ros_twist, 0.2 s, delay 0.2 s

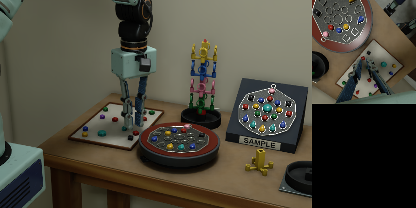R 546 -89 44, -1 0 -100, -82 58 1, 19. Base. Camera -563 -524 575, 88 30 -38, 33 -94 2

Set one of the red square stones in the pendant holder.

twist: {linear: {x: 0.000, y: 0.000, z: 0.000}, angular: {x: 0.00, y: 0.00, z: 0.00}}
gripper: {position: 0.019}
cmd_vel: {linear: {x: 0.000, y: 0.000}, angular: {z: 0.00}}
